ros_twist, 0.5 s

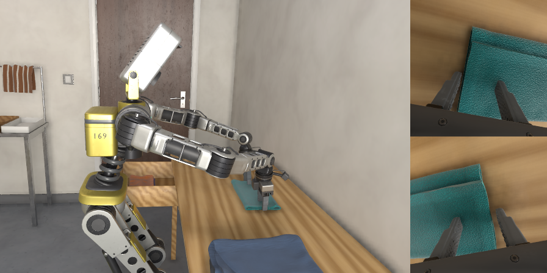R 570 -108 797, 11 16 -98, -4 -99 -16, 54. L 585 134 798, 9 -17 -98, -7 -98 16, 54. Base. Camera 89 -1218 1363, 19 95 -24, 98 -19 5

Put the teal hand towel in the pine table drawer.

right_twist: {linear: {x: 0.003, y: 0.000, z: -0.007}, angular: {x: 0.00, y: 0.00, z: 0.00}}
right_gripper: {position: 0.054}
left_twist: {linear: {x: 0.001, y: -0.002, z: -0.010}, angular: {x: 0.00, y: 0.00, z: 0.00}}
left_gripper: {position: 0.054}
cmd_vel: {linear: {x: 0.000, y: 0.000}, angular: {z: 0.000}}
